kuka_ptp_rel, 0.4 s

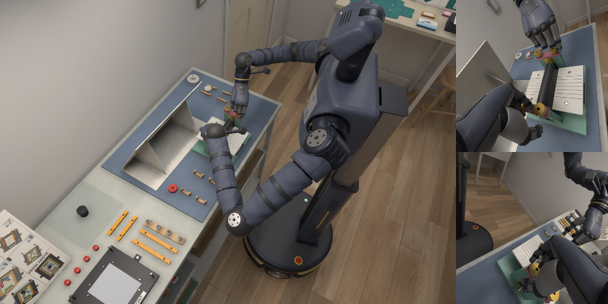R joints 31 47 -41 119 84 -81 -48, 374 -134 148, 0 -1 -100, -18 98 -1, 17, tips 15 24 124, 15 69 125, 6 43 74, -10 40 66, -22 40 59. L joints 46 42 -61 116 61 -64 -1, 446 64 148, 0 0 -100, -43 90 0, 17, tips 15 -24 125, 15 -69 125, 6 -43 74, -10 -40 66, -22 -39 60. Torso joints 827. Base. Camera 234 812 1194, 12 -56 -82, -97 -25 4

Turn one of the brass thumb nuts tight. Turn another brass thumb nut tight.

R: PTP_REL {A1 3.66, A2 -5.25, A3 -2.22, A4 -4.22, A5 -1.96, A6 -1.32, A7 1.10}
R: GRIP(16.6)
R: SET_thumb({thumb_x -1.1, thumb_y -0.9, thumb_z 0.7})
R: SET_index({index_x 0.1, index_y 0.6, index_z 1.0})
L: PTP_REL {A1 -0.26, A2 -3.87, A3 -1.47, A4 1.82, A5 -4.78, A6 -2.28, A7 5.10}
L: GRIP(16.9)
L: SET_thumb({thumb_x 0.1, thumb_y 1.0, thumb_z 0.6})
